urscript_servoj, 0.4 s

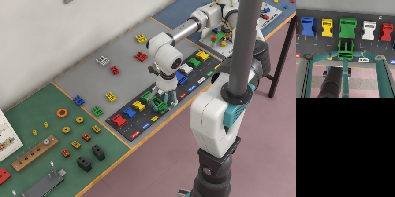R joints 74 53 -87 133 -110 89 23, 331 -136 25, 7 0 -100, -54 -84 -4, 32, tips 0 -31 200, 25 16 200, -6 3 200. Torso joints 349. Camera -310 765 1362, 41 -51 -76, -79 -61 -1
servoj([1.2946, 0.9166, -1.5167, 2.3130, -1.9210, 1.5469, 0.3965])
rq_move(208)
set_thumb([0.000, -0.031, 0.200])
set_index([0.025, 0.016, 0.200])
set_middle([-0.006, 0.003, 0.200])
set_torso([0.349])

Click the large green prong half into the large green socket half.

servoj([1.2904, 0.9114, -1.5194, 2.2942, -1.9204, 1.5468, 0.3930])
rq_move(230)
set_thumb([0.000, -0.020, 0.198])
set_index([0.013, 0.000, 0.196])
